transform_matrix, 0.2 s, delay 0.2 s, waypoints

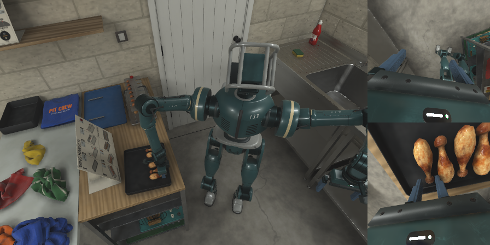R 315 -373 859, 0 -1 -100, -87 -49 0, 31. L 352 411 1171, 0 0 -100, 0 -100 0, 110. Base. Camera 868 6 1998, -63 -25 -73, -31 95 -6
right matrix: 0.492 -0.871 -0.001 0.315 -0.871 -0.492 -0.008 -0.373 0.006 0.005 -1.000 0.859; gripper: 0.031
left matrix: 1.000 0.001 0.000 0.352 0.001 -1.000 0.000 0.411 0.000 0.000 -1.000 1.171; gripper: 0.110
base: 0.000 0.000 0.000

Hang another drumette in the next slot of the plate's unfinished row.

right matrix: 0.491 -0.871 0.002 0.315 -0.871 -0.491 -0.007 -0.373 0.007 0.002 -1.000 0.845
left matrix: 1.000 0.001 0.000 0.352 0.001 -1.000 0.000 0.411 0.000 0.000 -1.000 1.170
